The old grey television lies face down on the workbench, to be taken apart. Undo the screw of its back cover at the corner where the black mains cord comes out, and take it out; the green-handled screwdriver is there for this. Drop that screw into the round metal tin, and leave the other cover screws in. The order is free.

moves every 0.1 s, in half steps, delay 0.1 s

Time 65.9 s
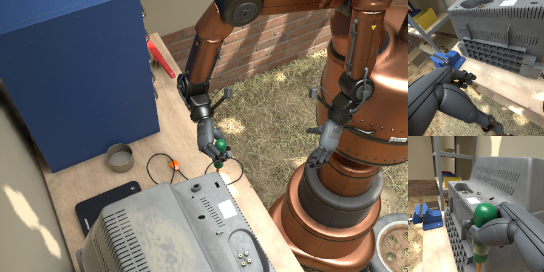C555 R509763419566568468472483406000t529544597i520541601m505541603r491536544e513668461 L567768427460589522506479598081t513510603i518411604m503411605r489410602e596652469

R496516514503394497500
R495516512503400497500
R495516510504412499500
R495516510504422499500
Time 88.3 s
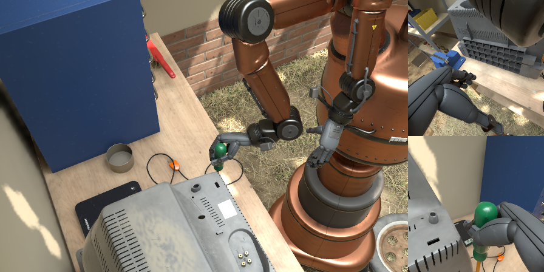C555 R503763413463568437408483537000t529545597i518541600m506541603r492536545e517671451 L567768428460589522506479598081t513510603i518411604m503411605r489410602e596652469

R512518498496400499500
R513518502495402497500e486492542
R512518505495404497500e488496531
R511518507496404495500e490506522
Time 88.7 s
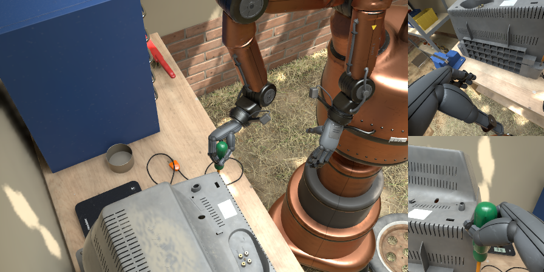C555 R507763414511569428406483469000t529544597i518541600m505541603r491536545e515663460 L567768427460589522506479598081t513510603i518411604m503411605r489410602e596651469

R509518510496404495500
R508518512498402494500
R506518513498400494500
R503518516500398494500e494562473
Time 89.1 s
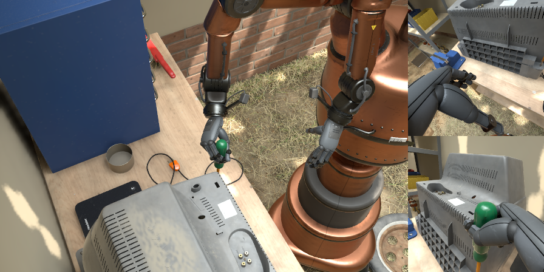C555 R509763416550569448441483421000t529545597i518541600m505541603r492536545e514663462 L567768427460589522506479598081t513510603i518411604m503411605r489410602e596652469

R503518516502396493500
R502518514503394495500
R498518515505394494500
R496518514505402494500
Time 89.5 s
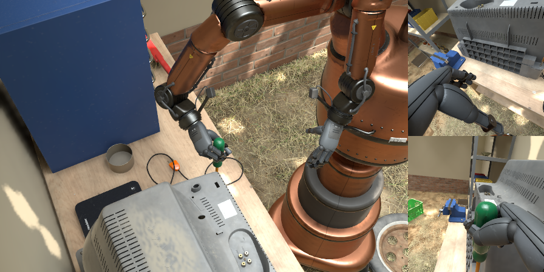C555 R508763421572569502519483403000t529545597i518541600m505541603r491536545e514679454 L567768427460589522506479598081t513510603i518411604m503411605r489410602e596651469

R495518512505414494500
R497518511505422496500
R502518508507446496500
R506518506507474496500
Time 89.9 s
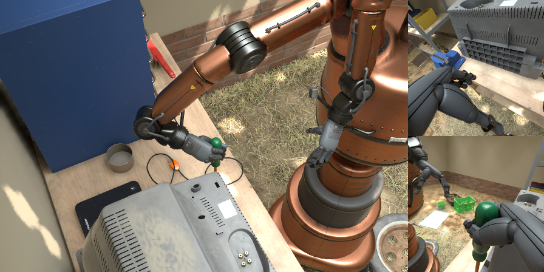C555 R506763423563569535561484423000t529545597i518541600m506541603r491536545e516694449 L567768427460589522506479598081t513510603i518411604m503411605r489410602e596651469

hold
hold
R504508507
R506500506505500496500
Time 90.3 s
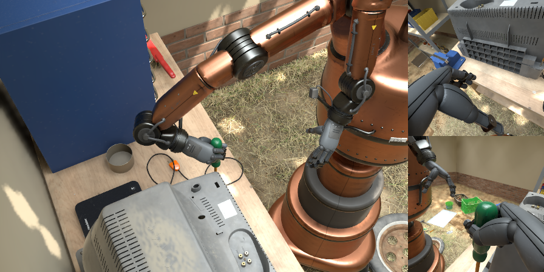C555 R506763424561569538565484426000t529545597i518541600m506541603r491536545e517698448 L567768427460589522506479598081t513510603i518411604m503411605r489410602e596652469

R509500503505528496500
R513500500503558497500 L500500500
R515500500503574497500
R513500496501588496500
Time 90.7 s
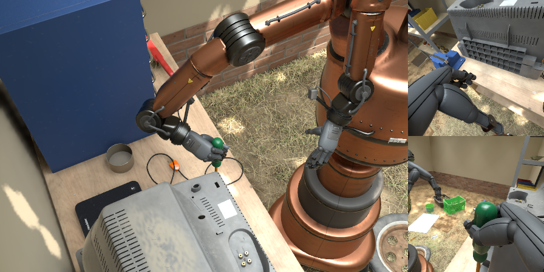C555 R508763422572568514533484407000t528545597i518542600m505541603r492536546e515683451 L566768427461589522506479598081t513510603i518411604m503411605r489410602e596652469

R512502490501600496500
R510500486501608496500
R510500484501610496500
R508500485499602496500e496456547
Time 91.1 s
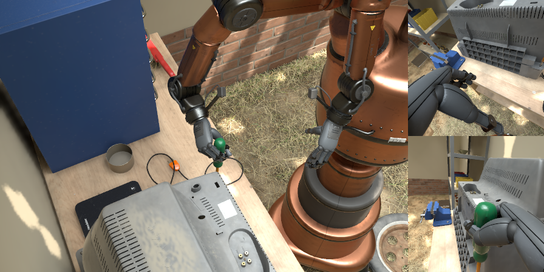C555 R509763418564568464466483407000t528544597i518542600m505541603r492537546e513669459 L566768427461589522506479598081t513510603i518411604m503411605r489410602e596652469

R504500486498594494500e497478530
R502500485496590495500e501496502
R499502484497590497500e505508475
R497502482497590497500
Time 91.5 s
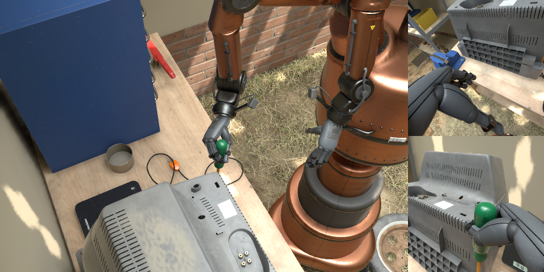C555 R508763415526568431414484452000t528544598i518542600m506541603r492537546e513662465 L566768427461589522506479598081t513510603i518411604m503411605r489410602e596652469

R495502485497590497500
R492502486497590497500
R488502487496592499500
R486502490496596499500
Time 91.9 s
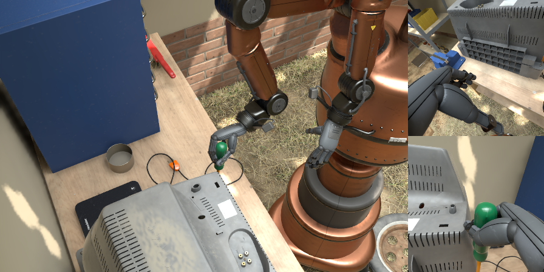C555 R504763413471568433404484525000t528544598i518542600m506541603r492537546e517668452 L567768427460589522506479598081t513510603i518411604m503411605r489410602e596652469

R487502491494600500500
R486502496494608502500
R487504498496598501500
R491514498496558499500
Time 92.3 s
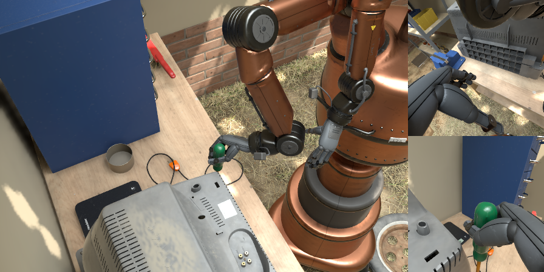C555 R500763414433568470446484582000t528544598i518542600m506541603r492537546e521677442 L567768427460589522506479598081t513510603i518411604m503411605r489410602e596652469

R498520499496508501500
R501520498496456501500e491502513
R503520495496418501500e479490536
R505520494496404501500e477484542
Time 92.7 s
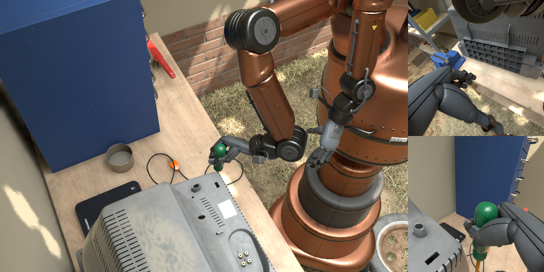C555 R502763413443568454427484566000t528544598i518542600m506541603r492537546e519674446 L567768427460589522506479598081t513510603i518411604m503411605r489410602e596652469

R509520495496402501500e479480542
R511520497496402499500
R514518498496400499500
R513518502493402498500
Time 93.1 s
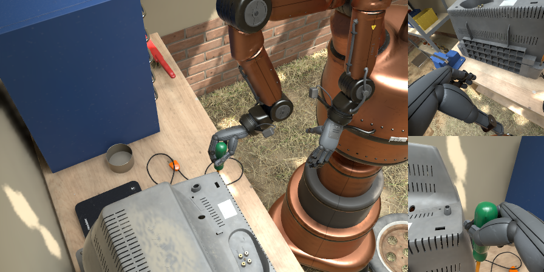C555 R505763413487569429401483502000t529544597i518541600m505541603r491536545e516666456 L567768427460589522506479598081t513510603i518411604m503411605r489410602e596652469

R512518505494404495500
R511518507496404495500
R509518508496402495500
R507518510496402495500e488530510
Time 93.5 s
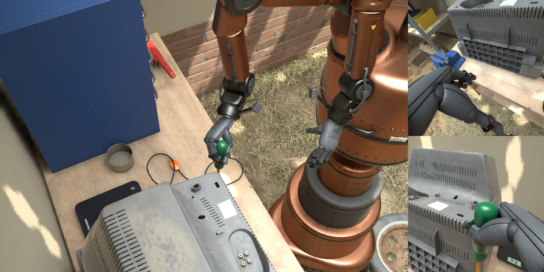C555 R509763415535569436422483439000t529544597i518541600m505541603r491536545e513662465 L567768428460589522506479598081t513510603i518411604m503411605r489410602e596652469

R507518515498402494500e492544488
R504518513500398494500e493562471
R502518514502394493500
R500518515502394493500
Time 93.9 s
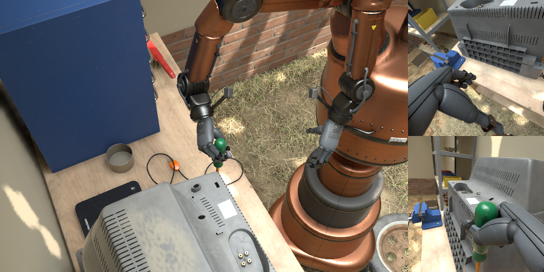C555 R509763419568569475482483403000t529545597i518541600m505541603r491536545e513670460 L567768427460589522506479598081t513510603i518411604m503411605r489410602e596651469

R498518515503394495500
R498518513505400494500
R497518511506412494500
R499518511505422496500
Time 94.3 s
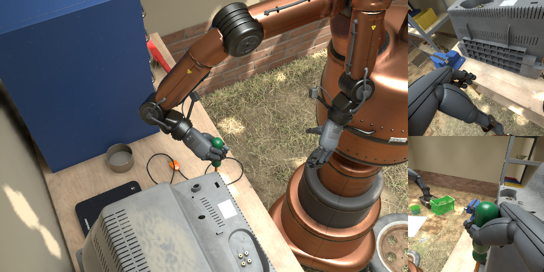C555 R507763423568569524547484413000t529545597i518541600m505541603r491536545e515689451 L567768427460589522506479598081t513510603i518411604m503411605r489410602e596652469

R501518510505448496500
R505518509507476496500
R505518509
R505518509505494496500
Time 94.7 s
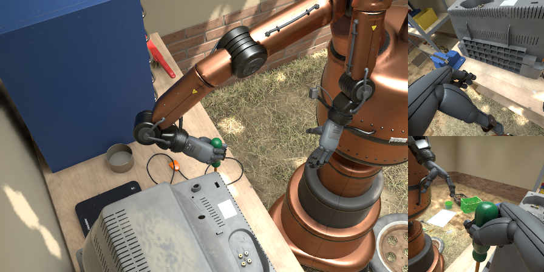C555 R506763423561569538565484425000t529545597i518541600m505541603r491536545e517698449 L567768427460589522506479598081t513510603i518411604m503411605r489410602e596652469

hold
R506518506
R506510506
R506502506507498496500
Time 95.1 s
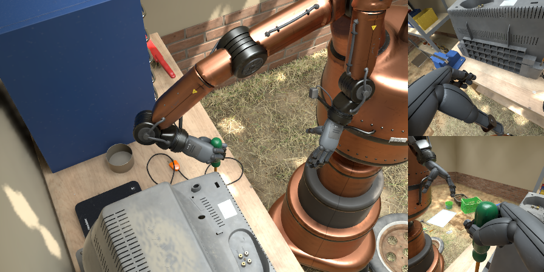C555 R506763424561569538565484426000t529545597i518541600m505541603r491536545e517697449 L567768427460589522506479598081t513510603i518411604m503411605r489410602e596652469

R507500504505522496500
R511500501505552496500
R515500500503570495500
R514502498501586496500
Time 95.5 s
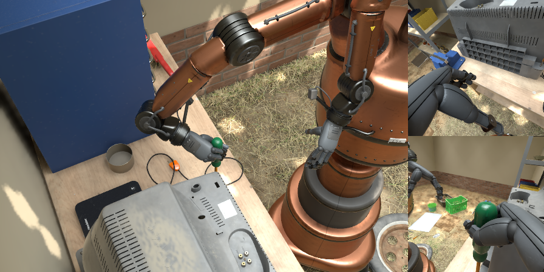C555 R508763422571568516536484408000t528544597i518542600m505541603r492536545e514684452 L566768427461589522506479598081t513510603i518411604m503411605r489410602e596652469

R512502492501600496500
R511502488501606496500
R510500484501610496500
R508502485500604494500e495454554
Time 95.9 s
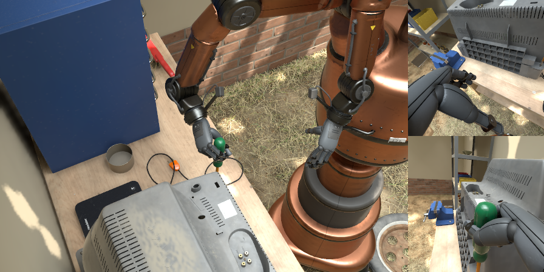C555 R509763418561568460460483410000t528544598i518542600m505541603r492536545e513666463 L566768427461589522506479598081t513510603i518411604m503411605r489410602e596652469

R506500486498592494500
R504500486498586494500
R499502484496588495500
R497502482497590497500
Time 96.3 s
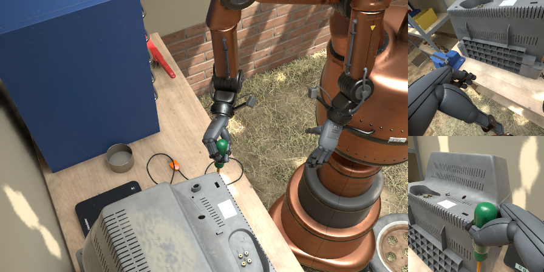C555 R508762415529568433416484448000t528544598i518542600m505541603r492537546e512662468 L566768427461589522506479598081t513510603i518411604m503411605r489410602e596652469

R495502483497592497500e508526445
R493502485495594497500
R490502486496594499500
R488502489496596499500
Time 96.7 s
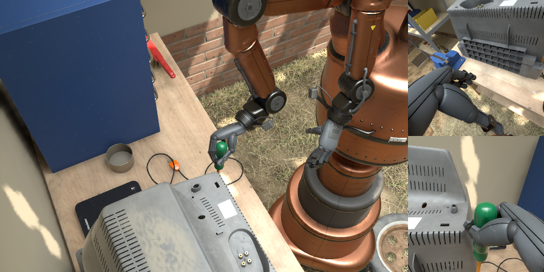C555 R504763413474568432404484521000t528544598i518542600m506541603r492537546e515668455 L567768427460589522506479598081t513510603i518411604m503411605r489410602e596652469

R485502492494600500500
R484502494494606500500
R485504498496604499500
R493512498496568501500
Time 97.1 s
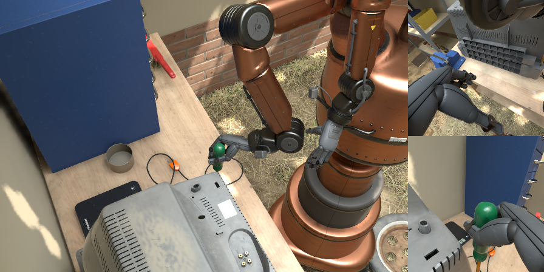C555 R500763414434568468444484581000t528544598i518542600m506541603r492537546e519678445 L567768427460589522506479598081t513510603i518411604m503411605r489410602e596652469

R497520497496520501500
R501520496496464501500e491504513
R503520497496424501500e485482527
R506518498496406501500e485474534
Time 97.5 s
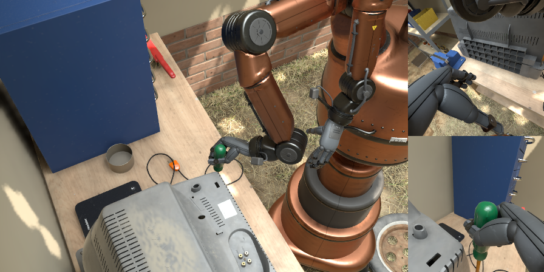C555 R501763413441568456430484569000t528544597i518542600m506541603r492537546e518676447 L567768427460589522506479598081t513510603i518411604m503411605r489410602e596652469

R509518495496400501500e484474538
R511518497496400499500e482478545
R512518498496400499500
R513518502496402499500
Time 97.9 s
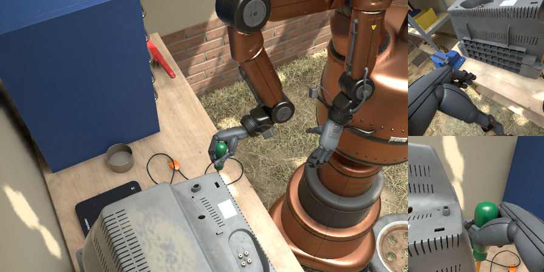C555 R505763413484569429402483506000t529545597i518541600m506541603r492536545e515667456 L567768427460589522506479598081t513510603i518411604m503411605r489410602e596652469

R512518505495402497500
R511516507494404495500e488500535
R509516510496404495500e493510512
R507516508498402494500e494524500
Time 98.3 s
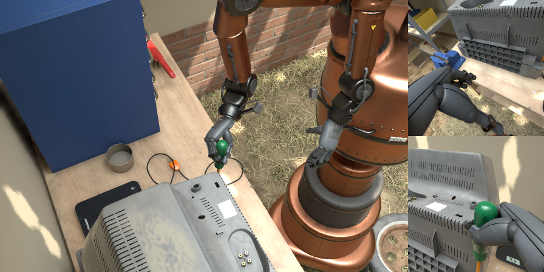C555 R508763415527568432415483450000t529545597i518541600m506541603r492536545e514663463 L567768428460589522506479598081t513510603i518411604m503411605r489410602e596652469

R507518510499400496500e492542488
R505518515501398496500
R503518516502396493500
R498518515502394493500
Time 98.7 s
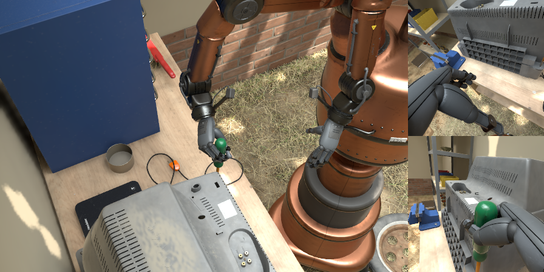C555 R509763419567569472478483404000t529545597i518542600m505541603r492536545e513670459 L567768427460589522506479598081t513510603i518411604m503411605r489410602e596652469

R498518515503394495500
R498518513505400494500
R497516511505410494500
R497516509505420496500
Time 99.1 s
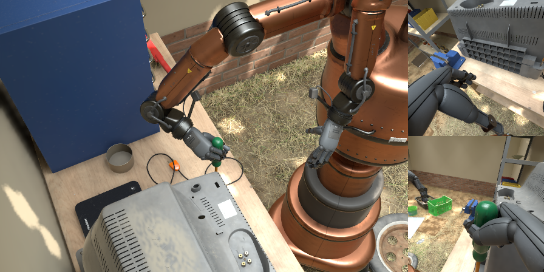C555 R507763422570569517538483409000t529545597i518542600m505541603r491536545e514683453 L567768427460589522506479598081t513510603i518411604m503411605r489410602e596652469

R500516508505442496500
R504516507505470496500
hold
hold
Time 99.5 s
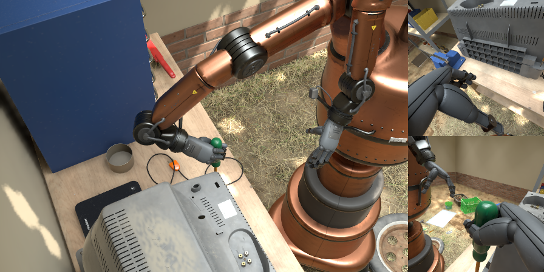C555 R506763424561569538565484425000t529545597i518542600m506541603r491536545e517698449 L567768427460589522506479598081t513510603i518411604m503411605r489410602e596652469

hold
R506508506
R506500505505500496500
R507498502505528496500
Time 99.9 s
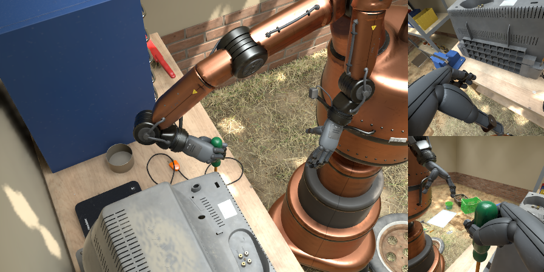C555 R506763424562569538564484425000t529545597i518542600m505541603r491536545e517697449 L567768427460589522506479598081t513510603i518411604m503411605r489410602e596652469

R512500498503560497500
R515500500501578498500
R515500495501590498500
R514500490501602496500
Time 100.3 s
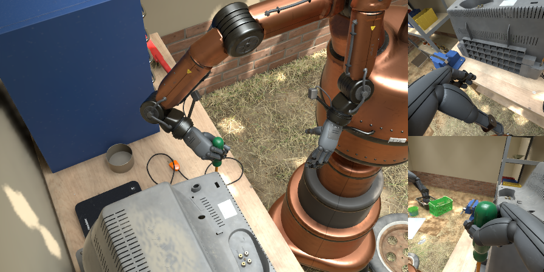C555 R508763422573568506523484404000t529545597i518542600m506541603r492537546e514682452 L566768427461589522506479598081t513510603i518411604m503411605r489410602e596651469

R510500486501608496500
R508500485499610496500
R506500486499602496500
R504500486498594494500
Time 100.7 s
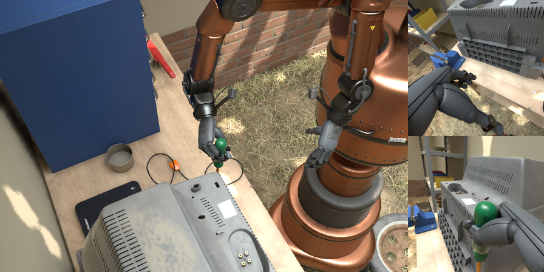C555 R509763417550568447440484422000t528545597i518542600m506541603r492537546e513663464 L566768427461589522506479598081t513510603i518411604m503411605r489410602e596652469

R502500485496590495500
R499500484497590497500
R497500482497588497500
R493500485497588497500
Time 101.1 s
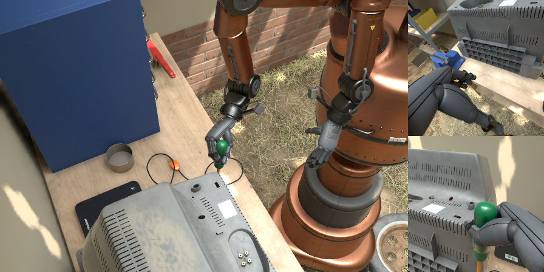C555 R507763414512568428406484469000t528544598i518542600m506541603r492537546e514663463 L566768427461589522506479598081t513510603i518411604m503411605r489410602e596652469

R492500486498590499500
R490500486496594499500
R486500490496596499500
R486500494496600499500
